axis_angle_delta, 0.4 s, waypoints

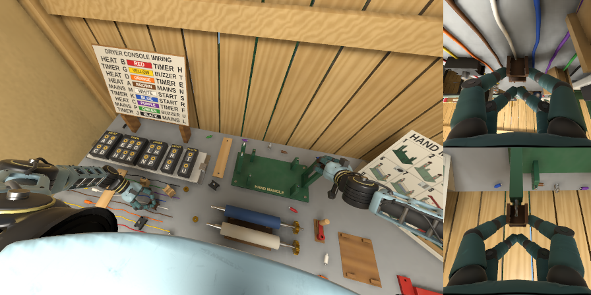R 519 -309 1035, 77 -1 -64, 0 100 -1, 26, tips 19 -21 131, 19 22 130, -19 5 131, -19 -5 131. L 239 380 839, -12 -66 -74, 98 -19 0, 27, tips 19 22 130, 19 -21 131, -19 -5 131, -19 5 131. Base. Camera 120 17 1616, 53 13 -84, 24 -97 0

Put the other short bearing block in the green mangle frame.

right position: 0.3 -0.2 -1.1; rotation: -0.45 -0.66 -0.60 0.8; gripper: 1.2; thumb: 0.0 1.0 -0.3; index: 0.0 -1.7 -0.6; middle: 0.0 -1.7 -0.9; ring: 0.0 1.7 -0.9
left position: 0.0 0.0 0.0; gripper: 1.2; thumb: 0.0 -1.0 -0.3; index: 0.0 1.7 -0.6; middle: 0.0 1.6 -0.8; ring: 0.0 -1.6 -0.8
base: 0.0 0.0 0.0
